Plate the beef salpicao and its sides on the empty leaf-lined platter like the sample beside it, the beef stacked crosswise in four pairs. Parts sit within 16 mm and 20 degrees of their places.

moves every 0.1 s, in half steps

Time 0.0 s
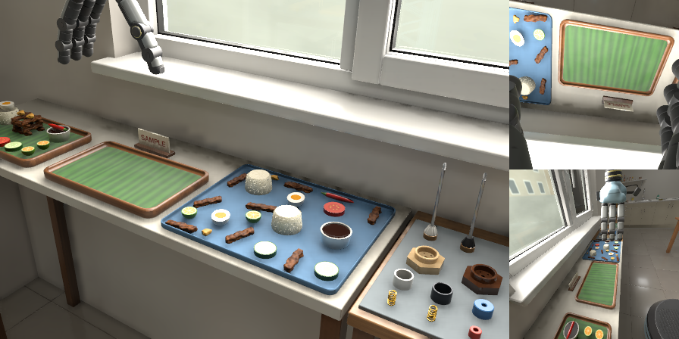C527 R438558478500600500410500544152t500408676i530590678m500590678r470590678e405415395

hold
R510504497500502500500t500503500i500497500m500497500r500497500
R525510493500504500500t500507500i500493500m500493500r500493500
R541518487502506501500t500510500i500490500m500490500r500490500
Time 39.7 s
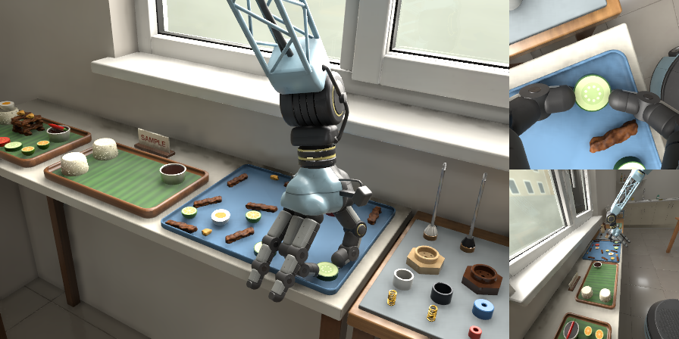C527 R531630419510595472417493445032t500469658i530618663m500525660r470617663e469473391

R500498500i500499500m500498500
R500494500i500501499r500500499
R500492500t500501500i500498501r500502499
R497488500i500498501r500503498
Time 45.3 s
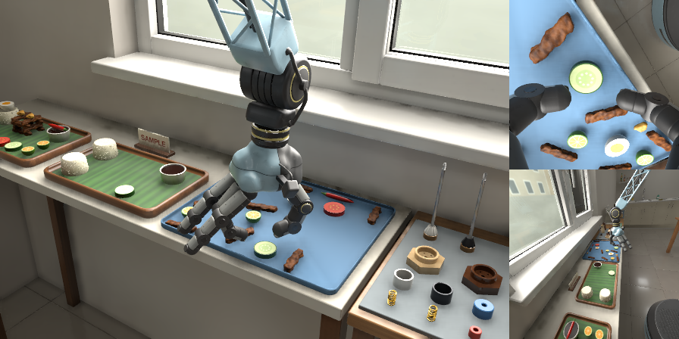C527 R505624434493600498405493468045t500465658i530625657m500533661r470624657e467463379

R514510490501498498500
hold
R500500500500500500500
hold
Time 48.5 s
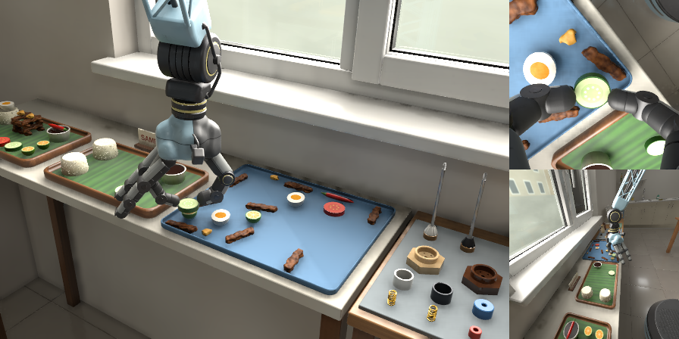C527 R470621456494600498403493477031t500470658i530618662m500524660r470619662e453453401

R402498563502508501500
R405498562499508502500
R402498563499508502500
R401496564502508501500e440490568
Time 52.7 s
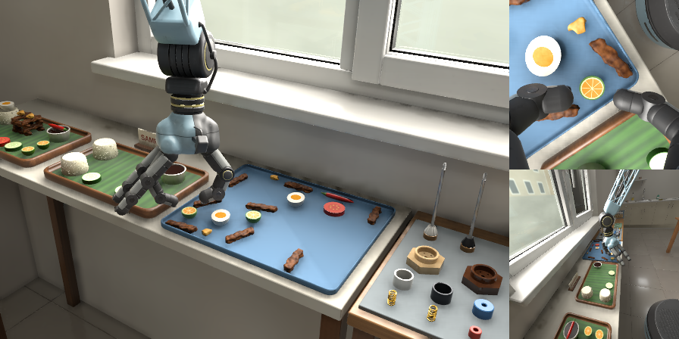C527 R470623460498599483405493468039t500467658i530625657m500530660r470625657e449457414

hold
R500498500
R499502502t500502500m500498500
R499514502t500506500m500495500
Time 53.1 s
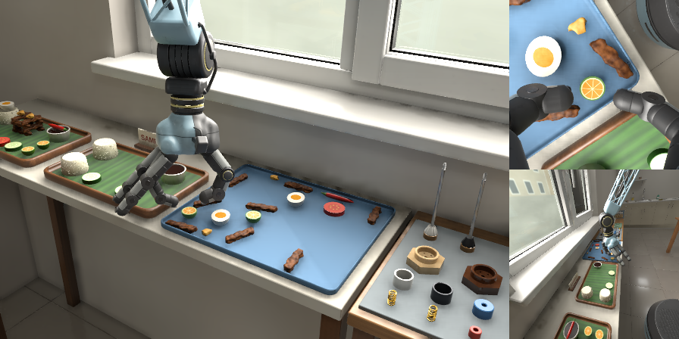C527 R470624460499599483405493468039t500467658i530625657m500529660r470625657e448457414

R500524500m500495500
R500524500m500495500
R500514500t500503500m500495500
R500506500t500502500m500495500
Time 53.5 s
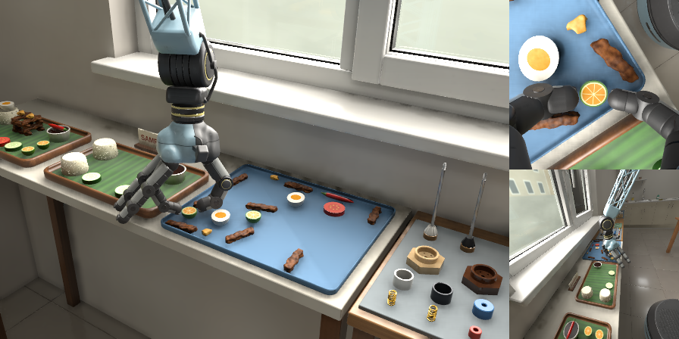C527 R470628460499598483405493468028t500473658i530625657m500524660r470625657e450460416

Rt500503500m500495500
Rt500504500m500495500
Rt500500499m500498499
Rt500500499i500497503m500497498r500496503
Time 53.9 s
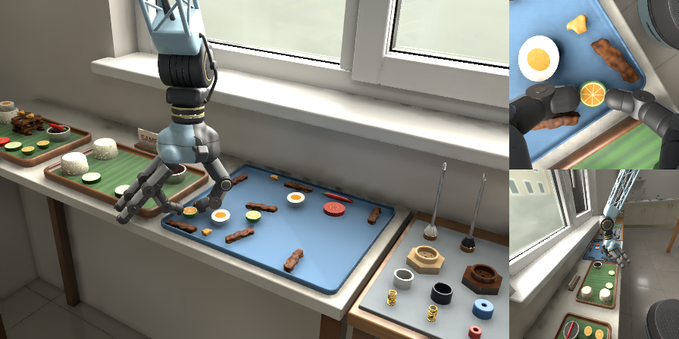C527 R470628460499599483405493468023t500474658i530625657m500520660r470624657e450460416

Ri500494505r500494505
R500500500t500502499i500494505m500497499r500493506
Ri500495504r500492506
Ri500495504r500493505
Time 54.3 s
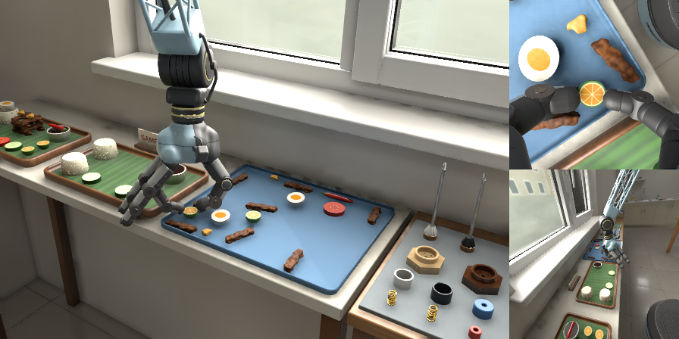C527 R471628460499599483405493468022t500474657i530618662m500519660r470616664e450460416

R500498500t500501500i500495503m500498500r500496503
R500496500i500497502
R500492500i500498501m500499500
R499488502t500502500i500501500m500498500r500501499
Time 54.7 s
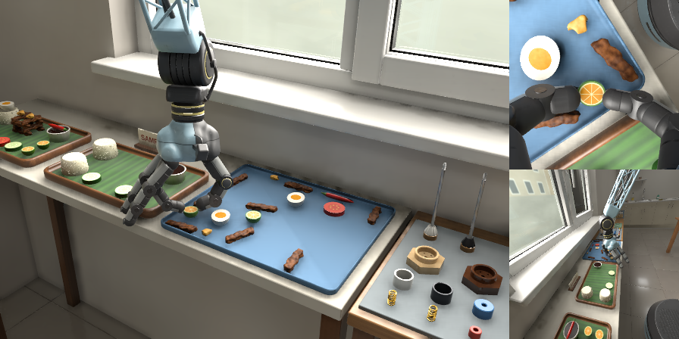C527 R471627460499599483405493468021t500474658i530614665m500518660r470614666e449460416

R494476505i500501499r500502499
R486466512i500502499r500502498
R471466534503508500500i500501499r500502498
R455476554506516499500m500498499r500504497e467480526
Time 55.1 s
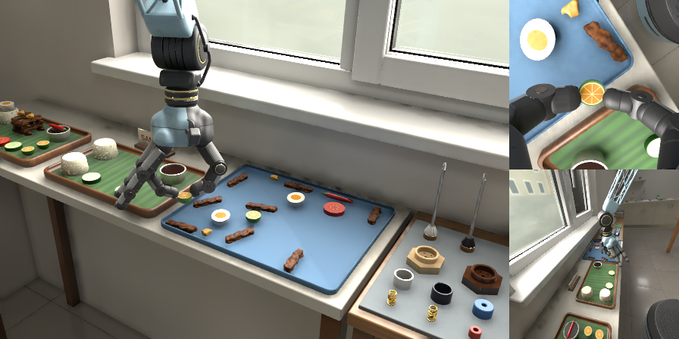C527 R466620465498599485404494472021t500475658i530616664m500519661r470613667e446456415

R445488564508522499500i500501499
R446496562510526497500
R455504554508526496500
R463512542508522496500
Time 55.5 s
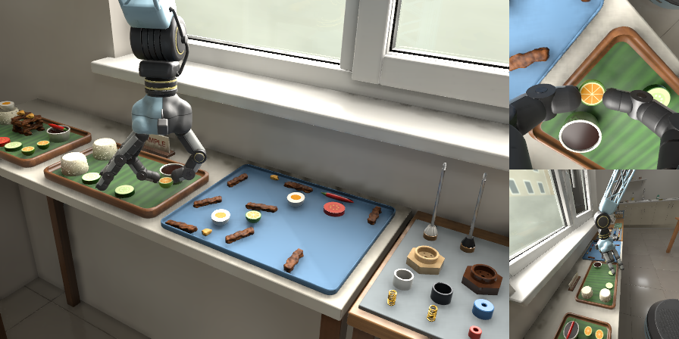C527 R457620476499599490401497487021t500475658i530617663m500519661r470619662e439454423

R477520525
R490522510503506500500
R499514502
hold
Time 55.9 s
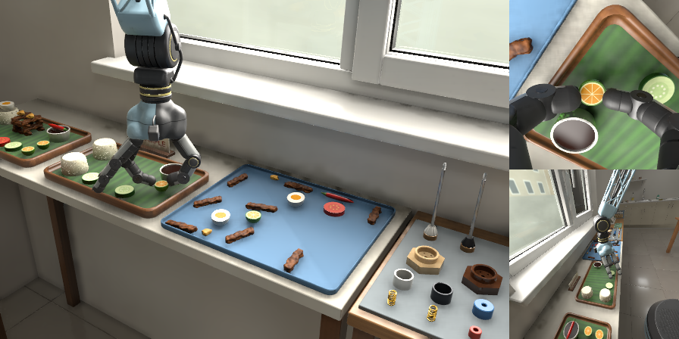C527 R454624480499600492400499494021t500475658i530617663m500519661r470619662e437456427

R500500500
R500500500
R500502500t500501500
R498506499t500501500m500499500r500501500
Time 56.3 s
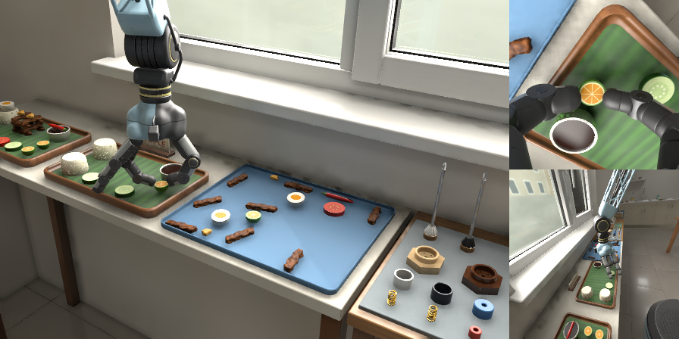C527 R454624480499600492400499494021t500475658i530617663m500519661r470619662e437456427

R500510500t500499500m500501500r500501500
R500508500
R500504500t500498500m500502500
Rt500498500m500502500r500499501
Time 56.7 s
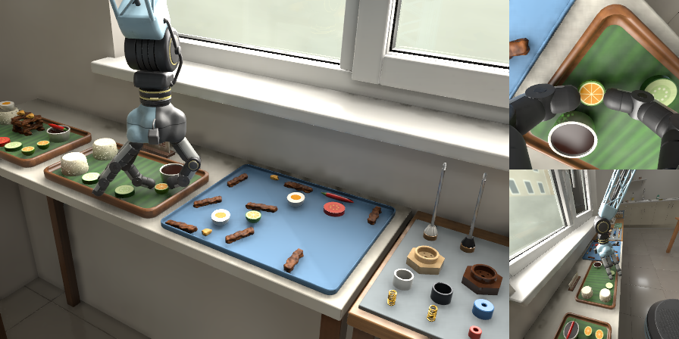C527 R453626480499600492400498494023t500474658i530617663m500520661r470619662e437457428

R500498500t500496500m500504500
R500494500t500494500i500502498m500508500r500502499
R501490498t500493500i500505496m500509500r500504497
R508482496t500496500i500506495r500504496
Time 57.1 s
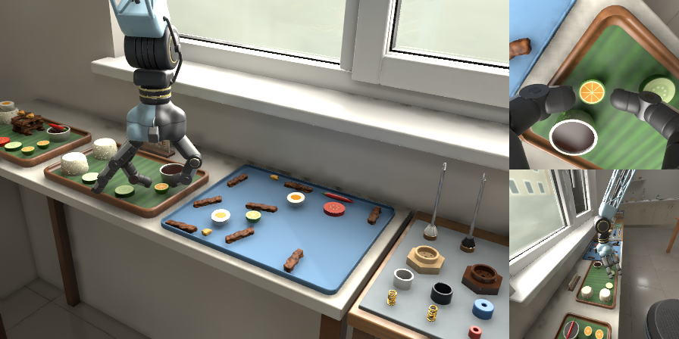C527 R454625480499600492400499494034t500469658i530619662m500526661r470620661e437456427

R517474493500504500500i500505496m500504499r500504496
R533474484502518501500i500503497r500503497
R549482476502530501500i500502498
R561490469503536502500
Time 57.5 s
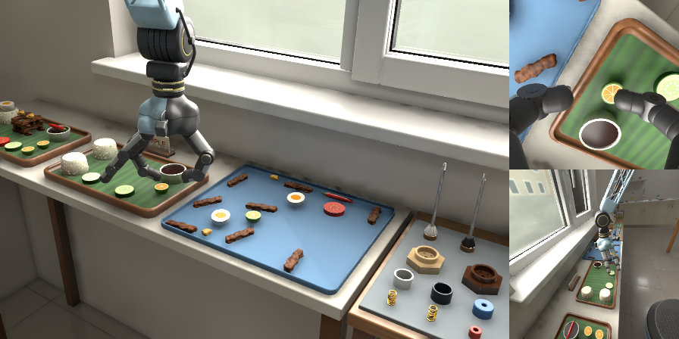C527 R460620477498600493400498505040t500467658i530623658m500530660r470624658e439454422

R566496469503538502500
R567498467503538502500
R568500467504538501500t500501500
R567502467504538501500
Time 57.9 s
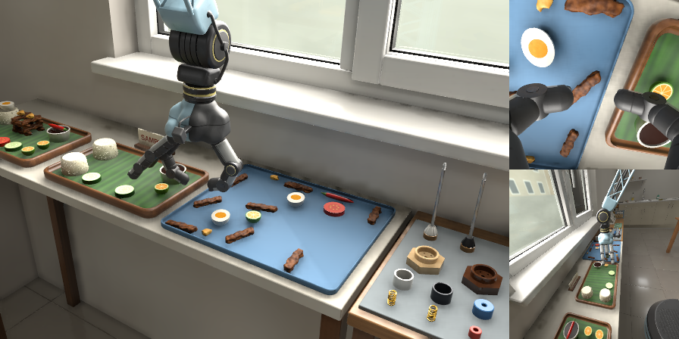C527 R476619469495600497407496536040t500467658i530624657m500530660r470624657e446454415

R567504467503538500500
R568504467503536500500
R565504467504536501500
R562504468504538501500
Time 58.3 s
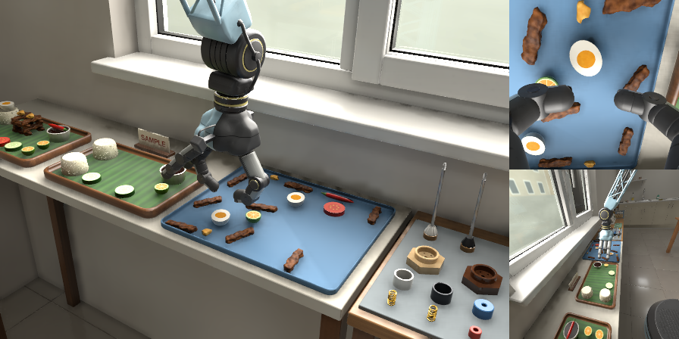C527 R490620463494600501420495560039t500468658i530624657m500530660r470624657e452457408

R558504473503538500500
R548506477504538498500
R537508482504536498500
R526512484503528500500
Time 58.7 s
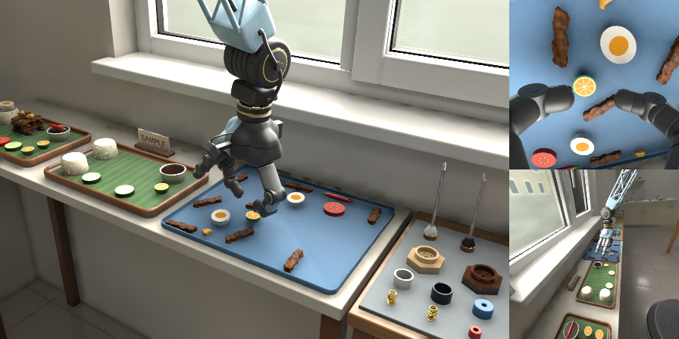C527 R500622458495600505439493579039t500468658i530624657m500530660r470624657e455459405

R519514491501520498500
R508510496501510498500
hold
hold
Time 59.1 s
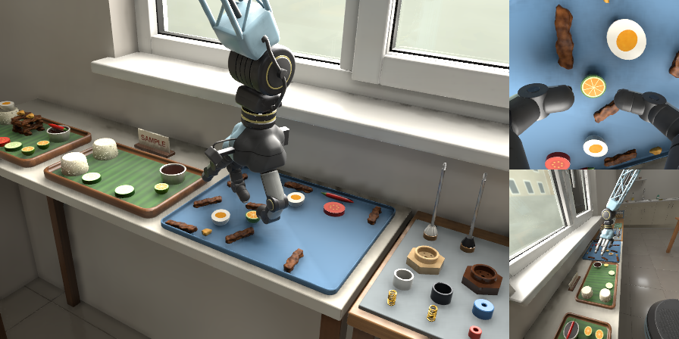C527 R501623457496600506445493583039t500468658i530624657m500530660r470624657e456460405

hold
R502514501t500502500m500498500
R502526501t500505500m500495500
R502526501
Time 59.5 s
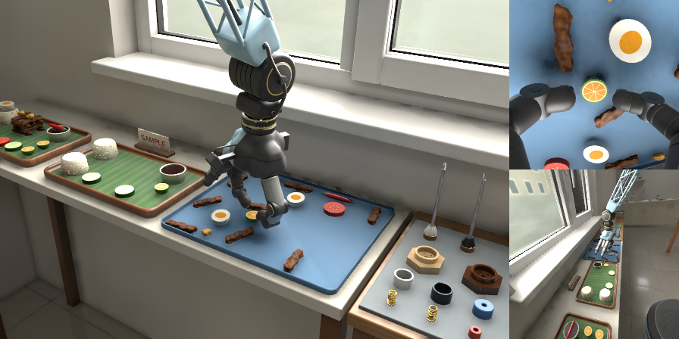C527 R501626457496600506444493583036t500469658i530624657m500529660r470624657e457462406

R500514500t500504500m500495500
Rt500503500m500495500
R500500500m500495500
Rt500503500m500495500
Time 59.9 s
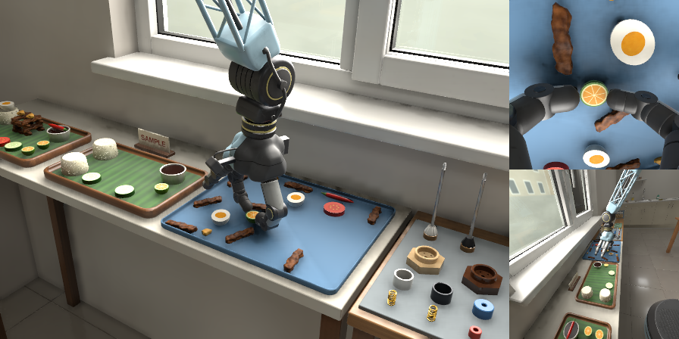C527 R501628457496600506444493583025t500474658i530624657m500522660r470624657e458463406

Rt500503500m500495500
Rt500504500m500495500
Rt500500499i500499501m500498499r500499501
Ri500495504r500495505
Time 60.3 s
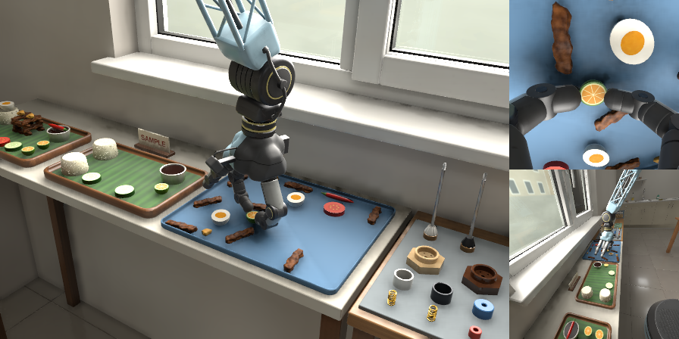C527 R501628457496600506444493583022t500475658i530624658m500520660r470624658e458463406

Ri500494505m500498498r500493506
Rt500502499i500493506m500497499r500492506
R500498500i500495504r500496503
R500496500i500495504m500498500r500496502
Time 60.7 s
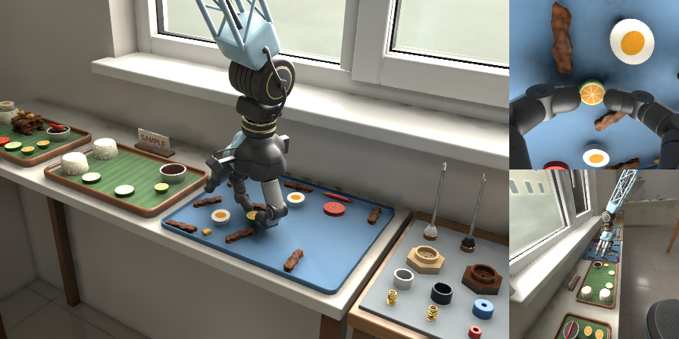C527 R501628457496600506444493583021t500475657i530616664m500519660r470616664e458463406

R500492500i500497502r500498501
R497488500t500501500i500499501r500499501
R489476502r500502499
R474468506i500502499
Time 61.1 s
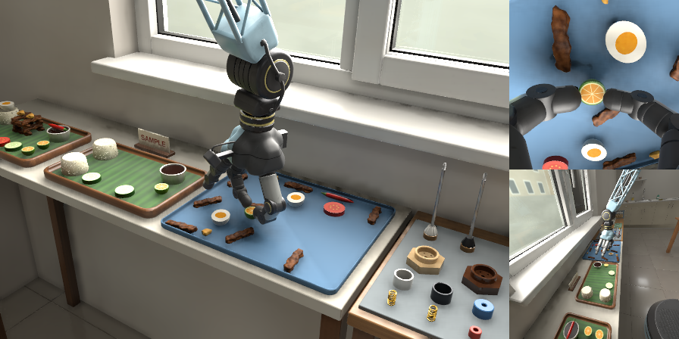C527 R500624458496600506444493583021t500475658i530615665m500519660r470615664e456461406

R444466514
R416472522498500499500i500501499r500501499
R400480527i500501499
R394486528496500499500r500501499
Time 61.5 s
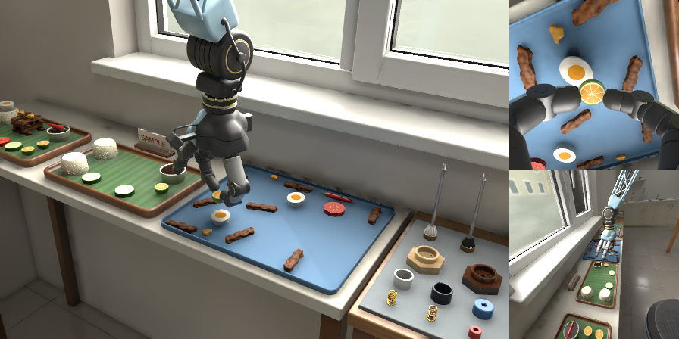C527 R482619462497600505444494583021t500475658i530617664m500519660r470616664e447452410

R393490527496500499500r500501499
R392492529496500499500e429470552
R394496528496500499500
R398502526497500498500
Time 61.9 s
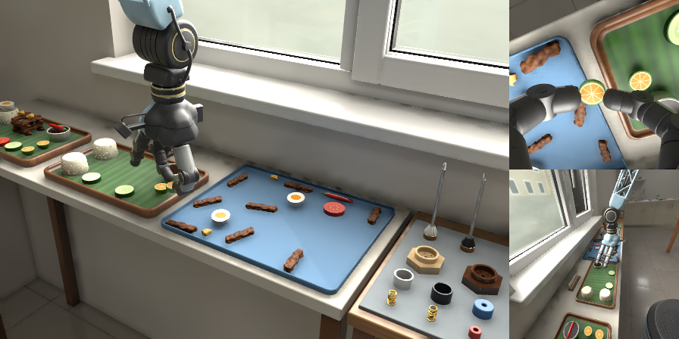C527 R463617467498600503445497583021t500475658i530617663m500519660r470617663e433446420

R413514522
R434522517497500500500
R463528511
R485528504
